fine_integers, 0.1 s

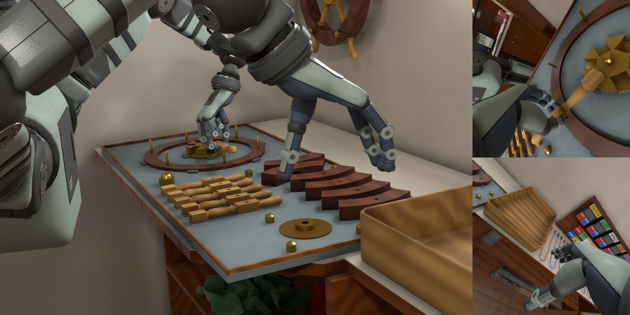R 441 -410 241, 0 1 -100, 100 7 0, 81, tips 13 -10 103, 18 89 104, 3 90 105, -11 90 102. L 405 399 66, 24 -9 -97, 93 31 20, 13, tips 13 -27 104, 20 -52 105, 6 -53 105, -8 -36 47. Base. Camera 267 -1051 438, 11 96 -27, 99 -14 -7
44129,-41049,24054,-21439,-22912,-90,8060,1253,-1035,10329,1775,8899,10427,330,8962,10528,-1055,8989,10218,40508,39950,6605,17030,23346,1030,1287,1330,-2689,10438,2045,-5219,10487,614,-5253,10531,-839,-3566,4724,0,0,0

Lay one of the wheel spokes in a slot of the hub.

44137,-41023,24056,-21436,-22906,-93,8060,1251,-1032,10330,1776,8896,10428,329,8961,10529,-1056,8988,10219,40763,39988,6132,17763,23958,142,9,1623,-4407,9830,1896,-4409,10216,470,-4406,10104,-836,-3523,4758,-4,-12,3
